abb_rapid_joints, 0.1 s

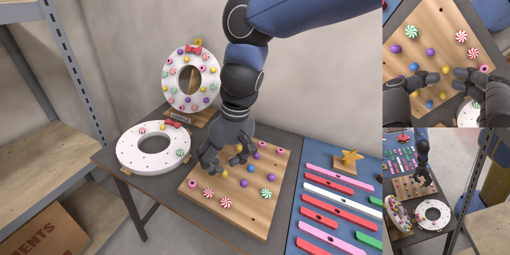R joints 99 25 -120 107 -63 0 40, 702 -77 863, 1 1 -100, -65 76 0, 22, tips 0 -23 158, 15 22 160, -15 22 160. Torso joints 746. Base. Camera 366 -137 1263, 70 34 -62, 43 -90 -1
MoveAbsJ [99.2,25.2,-119.7,107.3,-62.5,-0.3,39.7], vmax, fine, tool0;
g_MoveTo 22.3;
Set_thumb [0.0,-23.2,158.4];
Set_index [15.2,21.6,159.9];
Set_middle [-15.2,21.6,160.2];
Set_torso [746.5];
Set_base [0.0,0.0,0.0];

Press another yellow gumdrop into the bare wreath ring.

g_MoveTo 22.6;
Set_thumb [0.0,-23.1,158.1];
Set_index [15.2,21.2,159.1];
Set_middle [-15.2,21.6,159.8];
Set_base [0.0,0.1,0.0];
